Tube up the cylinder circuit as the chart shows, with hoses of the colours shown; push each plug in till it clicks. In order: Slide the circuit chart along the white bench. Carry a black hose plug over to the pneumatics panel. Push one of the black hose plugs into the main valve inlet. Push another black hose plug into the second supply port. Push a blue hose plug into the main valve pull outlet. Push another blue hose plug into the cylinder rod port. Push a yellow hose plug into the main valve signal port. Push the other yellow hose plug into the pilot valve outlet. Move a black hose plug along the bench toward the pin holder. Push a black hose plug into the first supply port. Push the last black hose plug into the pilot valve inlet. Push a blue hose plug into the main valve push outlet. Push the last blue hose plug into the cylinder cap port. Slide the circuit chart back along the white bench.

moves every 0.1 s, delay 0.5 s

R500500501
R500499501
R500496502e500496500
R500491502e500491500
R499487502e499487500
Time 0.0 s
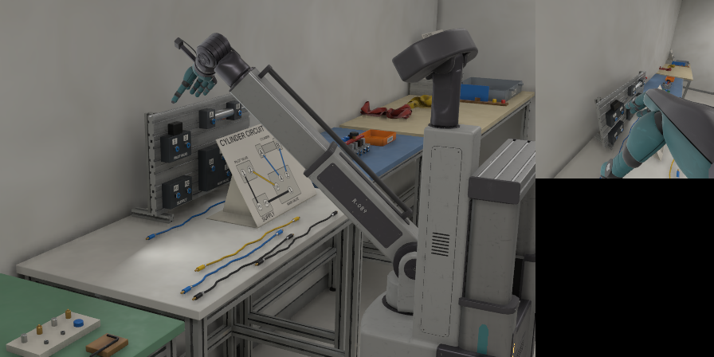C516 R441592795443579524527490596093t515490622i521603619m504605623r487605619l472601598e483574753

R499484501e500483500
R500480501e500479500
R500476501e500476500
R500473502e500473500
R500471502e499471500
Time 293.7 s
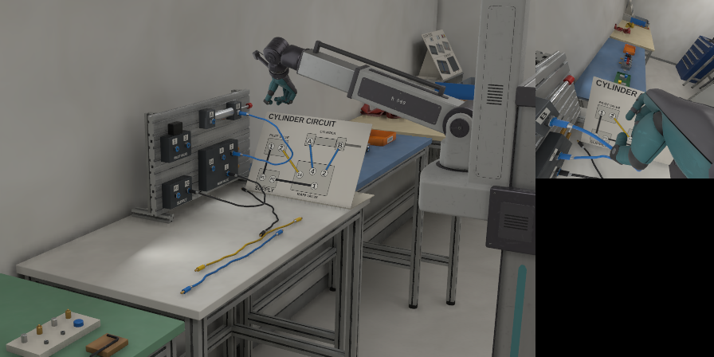C516 R504623915465593510566517573010t518527604i517569605m506536586r492532578l482532570e528579878

B514567501
B514568500
B514568500
B514567500
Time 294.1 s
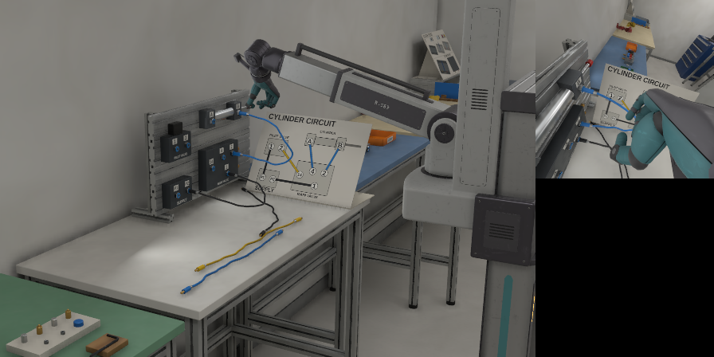C516 R488623896465593511566517573010t518527604i517569605m506536586r492532578l482532570e513579860

B514565500
B513562500
B512559500
B511553500
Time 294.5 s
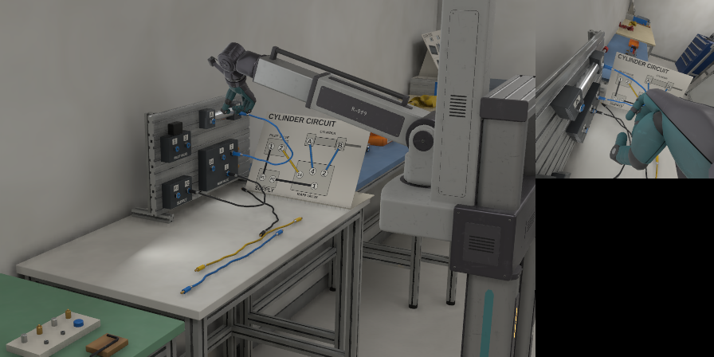C516 R469623872465593511566516573010t518527604i517569605m506536586r492532578l482532570e494579837

B510548500
B508542500
B507534500
B506527500
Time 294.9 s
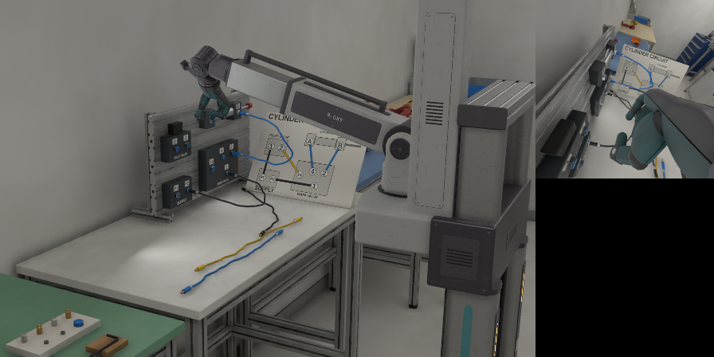C516 R451623850465593511566516573010t518527604i517569605m506536586r492532578l482532570e476579814

B504518500
B502510500
hold
hold
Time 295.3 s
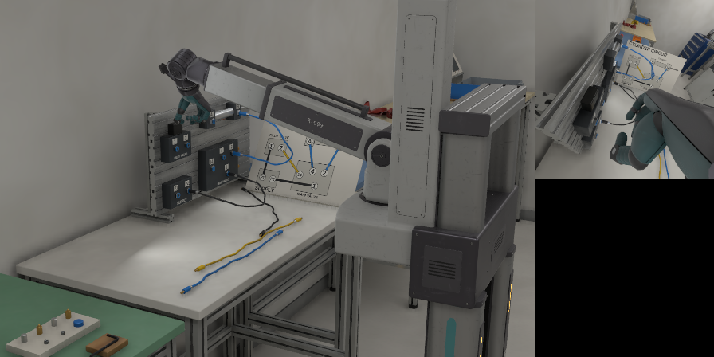C516 R438623834465593511566516573010t518527604i517569605m506536586r492532578l482532570e462579797

hold
hold
R510509502500505499500
R521519505500510499500
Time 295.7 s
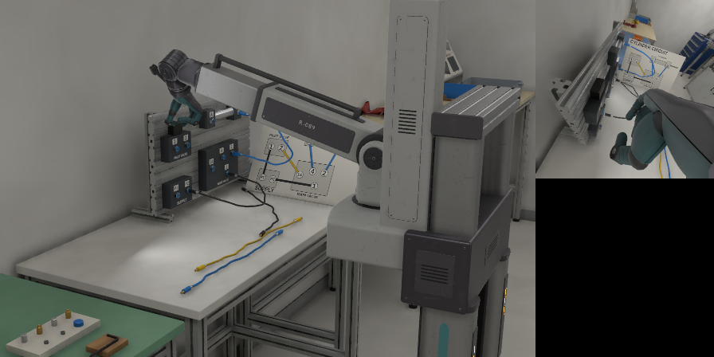C516 R434623828465593511566516573010t518527604i517569605m506536586r492532578l482532570e457579790

R529526507500513499500
R533530507501516498500
R535531508501517497500
R537533508500517497500
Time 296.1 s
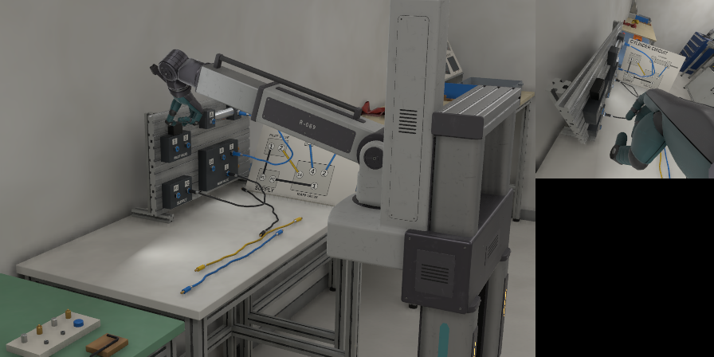C516 R434623829465593511567516572010t518527604i517569605m506536586r492532578l482532570e457579790

R537533508499518497500
R536533508499518497500
R536533509500518497500
R537533509500518497500
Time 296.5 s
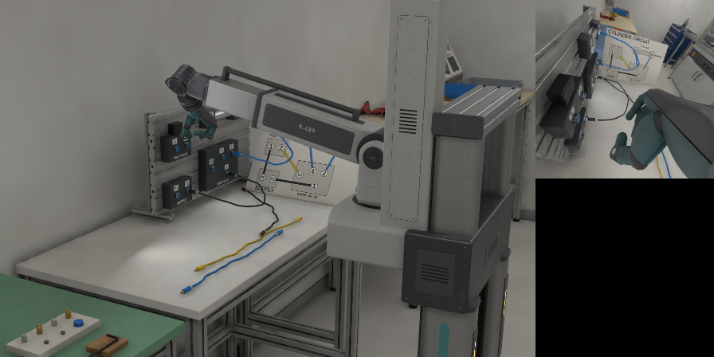C516 R448635831471594519581514557010t518527604i517569605m506536586r492532578l482532570e462588791

R537533509499518497500
R536533508498518497500
R536533508498518497500
R536532509499517497500
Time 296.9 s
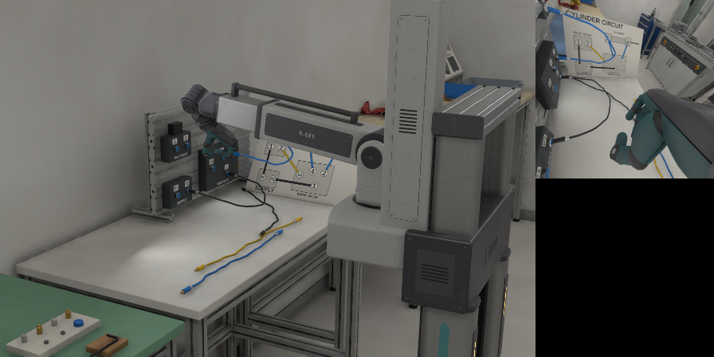C516 R465650835480595525594511533010t518527604i517569605m506536586r492532578l482532570e470601796

R536532509499517497500
R536532508498517498500
R533530508498517498500
R530527508499515498500
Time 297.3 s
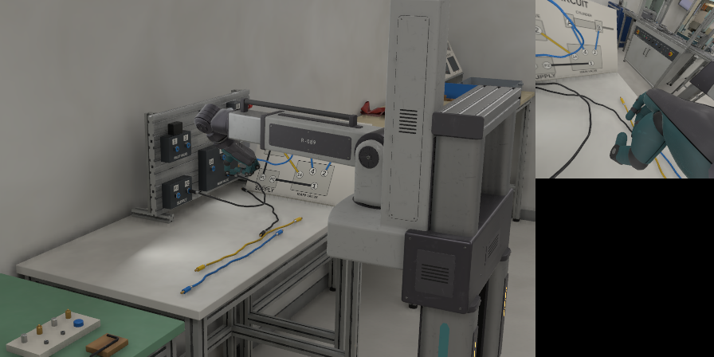C516 R482664839491595528600508505010t518527604i517569605m506536586r492532578l482532570e477614803

R527525507499513498500
R525523506498512498500
R522519506498511499500
R519516505499510499500
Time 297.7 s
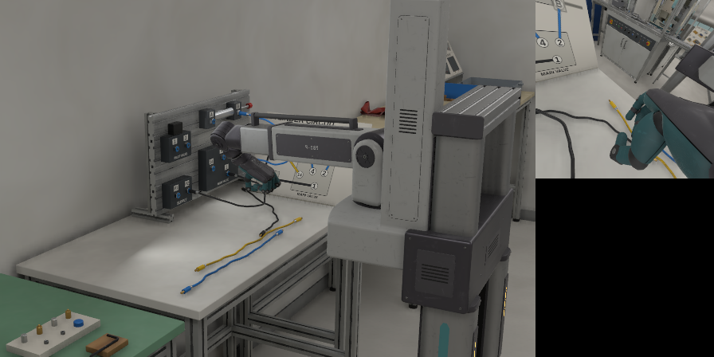C516 R498679842501596528598504479010t518527604i517569605m506536586r492532578l482532570e486626812

R515514504499508499500
R512512503499506499500
R507506502
R502502501500501500500
